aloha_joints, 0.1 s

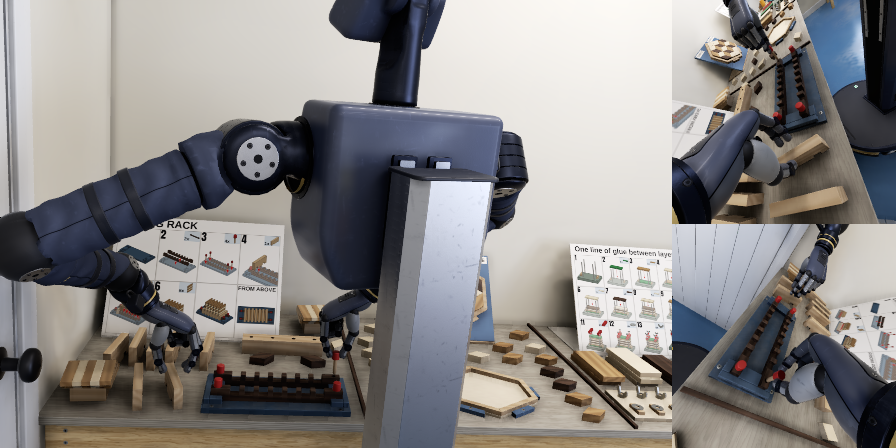R joints 63 40 -120 133 11 -47 52, 252 -35 953, 0 0 -100, 35 94 0, 3, tips 16 34 124, 16 59 126, 7 45 63, -10 43 56, -22 42 51. L joints -3 68 -31 110 94 -53 -76, 317 281 925, 0 -1 -100, -2 100 -1, 29, tips 15 -25 124, 24 -69 125, 6 -68 125, -10 -40 66, -21 -39 59. Torso joints 877. Base. Camera -812 469 1491, 89 -40 -22, -39 -92 9
[-0.053, 1.181, -0.541, 1.921, 1.641, -0.927, -1.330, 0.30, 0.015, -0.025, 0.124, 0.024, -0.069, 0.125, 0.006, -0.068, 0.125, -0.010, -0.040, 0.066, -0.021, -0.039, 0.059, 1.094, 0.697, -2.097, 2.322, 0.184, -0.823, 0.906, 0.03, 0.016, 0.034, 0.124, 0.016, 0.059, 0.126, 0.007, 0.045, 0.063, -0.010, 0.043, 0.056, -0.022, 0.042, 0.051, 0.877, 0.000, 0.000, 0.000]

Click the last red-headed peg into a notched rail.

[-0.053, 1.181, -0.541, 1.921, 1.641, -0.928, -1.330, 0.31, 0.015, -0.024, 0.124, 0.023, -0.069, 0.125, 0.006, -0.068, 0.125, -0.010, -0.040, 0.066, -0.021, -0.039, 0.059, 1.094, 0.694, -2.101, 2.300, 0.192, -0.793, 0.898, 0.00, 0.017, 0.048, 0.120, 0.018, 0.045, 0.120, 0.007, 0.044, 0.064, -0.010, 0.043, 0.056, -0.021, 0.041, 0.051, 0.877, 0.000, 0.000, 0.000]
